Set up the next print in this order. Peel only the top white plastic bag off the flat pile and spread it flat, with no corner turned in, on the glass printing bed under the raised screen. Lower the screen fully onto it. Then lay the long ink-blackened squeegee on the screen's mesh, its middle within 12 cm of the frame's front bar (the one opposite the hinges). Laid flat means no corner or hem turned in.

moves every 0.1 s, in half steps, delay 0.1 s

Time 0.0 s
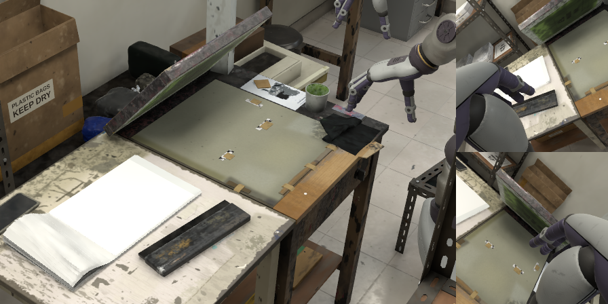C537 R588709664500600499411500545106t516488636i528615637m505616638r482616634 L590719589500600499589499455106t517512636i528385637m506384638r482384634

hold
R480518497500496500500t500506501i499494501m500494500r501494500
R451546491500492500500t500511501i499489501m500488500r501488500
R431564486500490500500t500512501i499487500m500488500r501488500
R425570485499488502500t500512500i499490500m500488500r501489500
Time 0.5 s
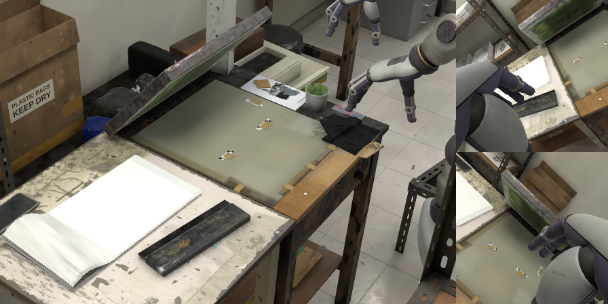C537 R581715663500600499409501542094t517496637i528606639m506607638r483607634 L590719589500600499589499455106t517512636i528385637m506384638r482384634

R426570487499488502500t500511500i499490500m500488500r501489500
R427570486499488502500t500511500i499489500m500488500r501489500
R425568485499488502500t500503500i500498500m500499500r500495500
R427566486499488502500t500513499i500494499m500497499r500495500
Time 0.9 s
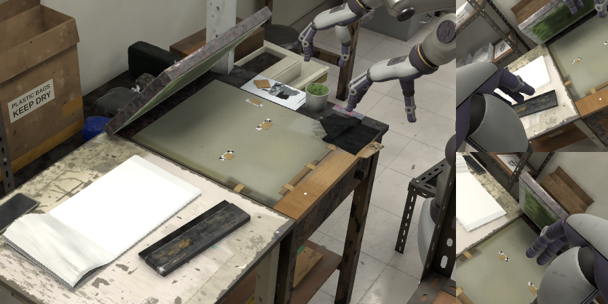C537 R565730660500600499406501534067t517510637i526593638m506593638r484594634 L590719589500600499589499455106t517512636i528385637m505384638r482384634

R427568486499488502500t500502500i500498500m500497500
R427568486498488503500t500499500i500500499m500499500
R424570486500488504500t500508499i500494500m500495500
R425568485501488503500t500499500i500498500m500498500
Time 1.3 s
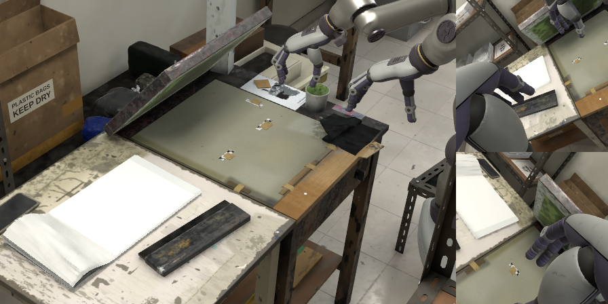C537 R549744657500600498403500525062t516513637i526592638m505592638r485590634 L590719589500600499589499455106t517512636i528385637m505384638r482384634

R423568484499486502500t500499500
R425568485499488502500
R424568486499488502500i500501500
R424568486499488502500
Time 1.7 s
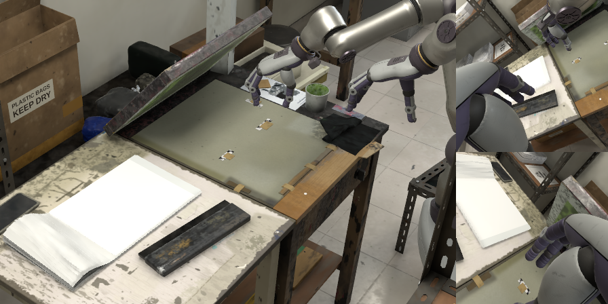C537 R530761653500600498401500515059t516514637i526589638m506589638r485590634 L590719589500600499589499455106t517512636i528385637m506384638r482384634

R426566487500488504500
R425568485501488503500
R425566485499488502500
R424566486499488502500
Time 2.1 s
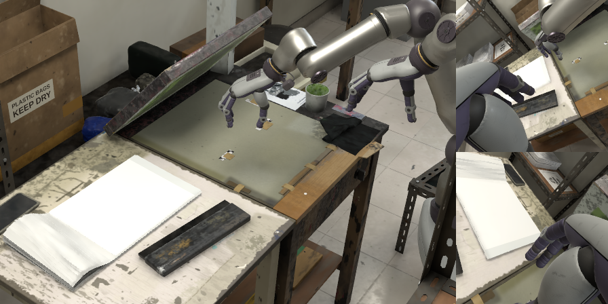C537 R516774651499600498400499507059t516513637i526589638m506589638r485590634 L590719589500600499589499455106t517512636i528385637m506384638r482384634

R426566487499488502500
R424568486501488503500
R424566486500488504500
R423568488499490502500
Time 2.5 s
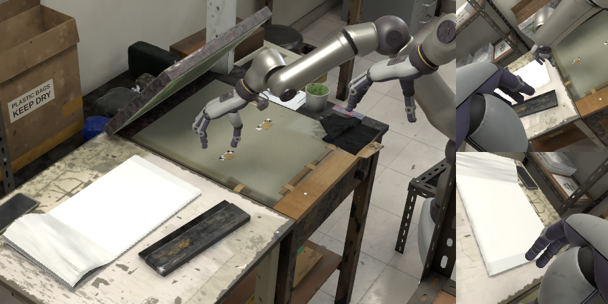C537 R500788648498600497400498497059t516513637i526589638m506589638r485590634 L590719589500600499589499455106t517512636i528385637m505384638r482384634

R423566488499490502500
R424568486501488503500
R444550492501490503500
R476522497
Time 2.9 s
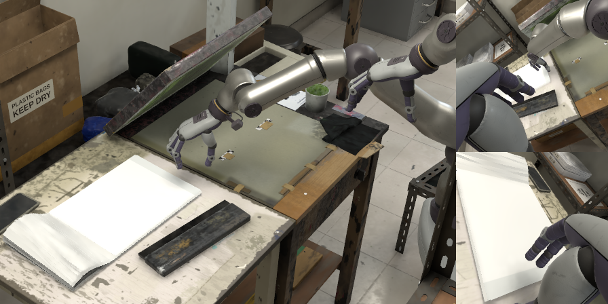C537 R484803644498600496401498489059t516513637i526589638m506589638r485590634 L590719589500600499589499455106t517512636i528385637m506384638r482384634

hold
R500498500
hold
R494508494
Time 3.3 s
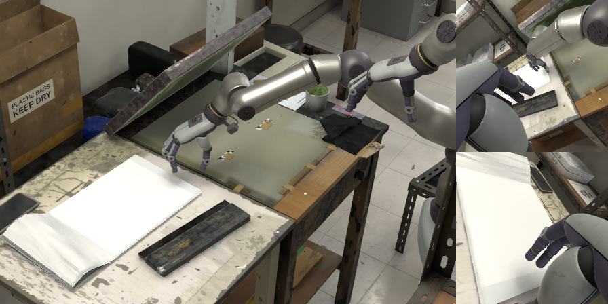C537 R483804644497600496401497488059t516513637i526589638m505589638r485590634 L590719589500600499589499455106t517512636i528385637m505384638r482384634

R485522486
R479530480
R479532478501500498500
R479532478
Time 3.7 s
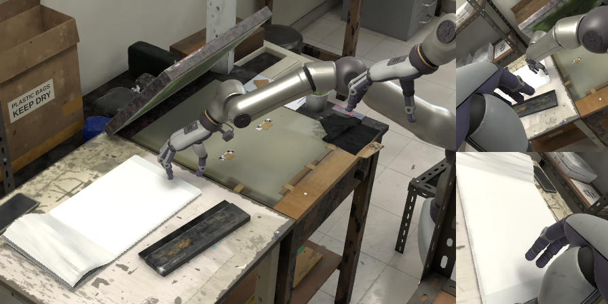C537 R479809641498600496401498488059t516513637i526589638m505589638r485590634 L590719589500600499589499455106t517512636i528385637m506384638r482384634

R478532479
R483524485
hold
hold
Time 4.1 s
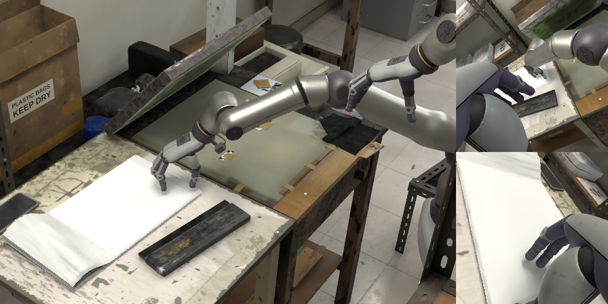C537 R476814637498600497401498488059t516513637i526589638m505589638r485590634 L590719589500600499589499455106t517512636i528385637m505384638r482384634

R500500500
hold
R500506500
R500514500
R500518500
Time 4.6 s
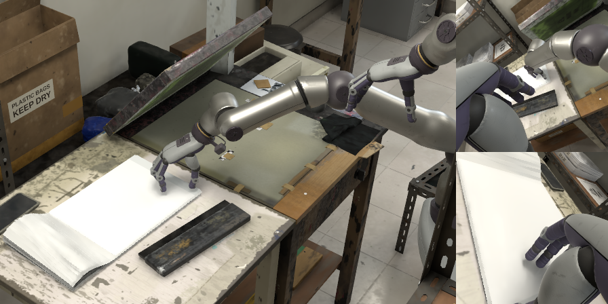C537 R476816637498600497401498488059t516513637i526589638m506589638r485590634 L590719589500600499589499455106t517512636i528385637m505384638r482384634

R500518500
R500512500
hold
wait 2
R500510500498500499500
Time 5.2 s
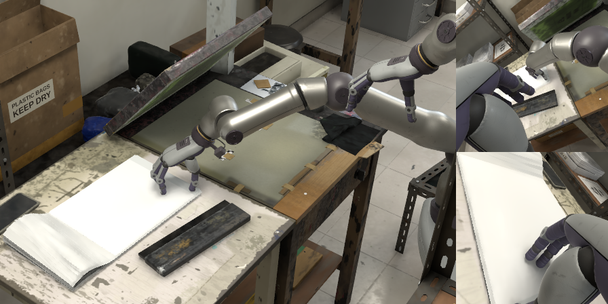C537 R475817637499600497401498488060t516513637i526589638m505589638r485590634 L590719589500600499589499455106t517512636i528385637m505384638r482384634

Rm500501500
hold
hold
hold
R500508500501500498500
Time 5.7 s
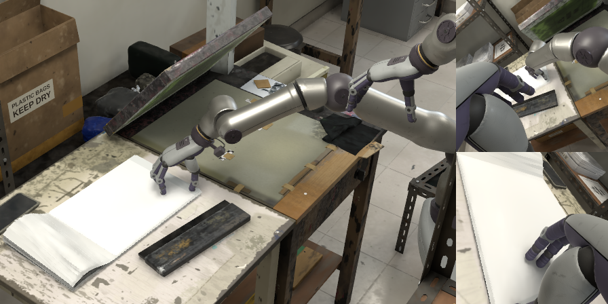C537 R475817637499600496401499488060t516513637i526589638m505589638r485590634 L590719589500600499589499455106t517512636i528385637m505384638r482384634

hold
hold
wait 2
R502510501499500497500m500502501
hold
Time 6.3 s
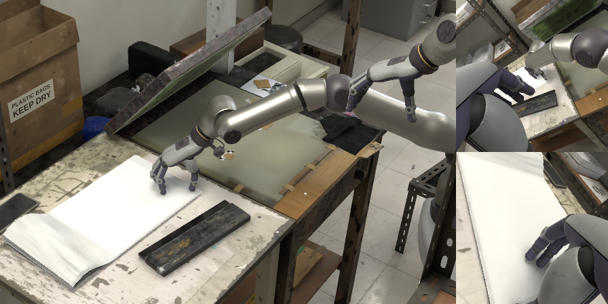C537 R475817637500600497401499488060t516513637i526589638m505589637r485590634 L590719589500600499589499455106t517512636i528385637m506384638r482384634

hold
hold
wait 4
R500510500t500506500i499494500m500496501r500494500
R498510499500502500500t500511500i499489500m500490500r501489500
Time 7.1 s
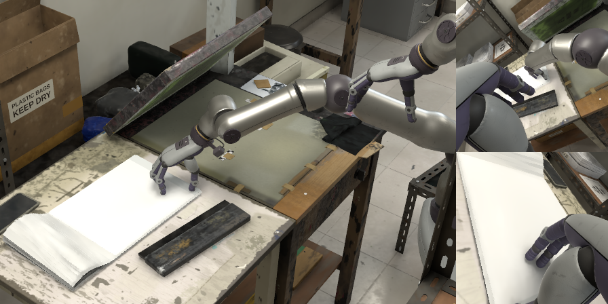C537 R475817637500600497401499488058t516514637i526588638m505588638r485589634 L590719589500600499589499455106t517512636i528385637m506384638r482384634

Rt500512500i499488500m500489500r501488500
R501510498498500499500t500511500i499488500m500488500r501487500
R498510499t500510500i499493500m500489500r501494500
R497510501500500500500t500510500i499495500m500495500r501494500
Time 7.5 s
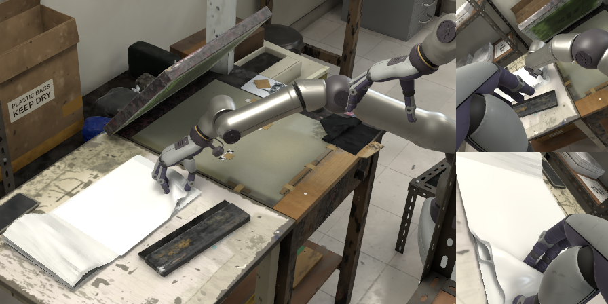C537 R475817637499600496401499488032t516525637i525574638m505574638r486574634 L590719589500600499589499455106t517512636i528385637m506384638r482384634

R497510501t500504500i500496500m500496500
R498510499t500505500
R497510498499500502500t501507499i500495499m500497500r500494500
R497510498t502515496i499491498m500496499
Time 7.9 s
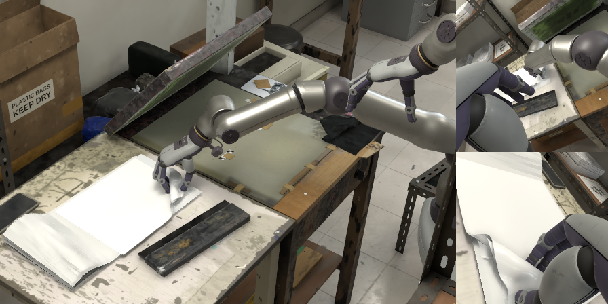C537 R474817637498600496401498488022t516532637i524570638m505570637r487570634 L590719589500600499589499455106t517512636i528385637m506384638r482384634

Rt502515495i499491497m500495498r501494500
R497510501t500505499i500496499m500498500
R497508501499500502500t499493502i500502501m500502502r500497499
R497506501m500503502
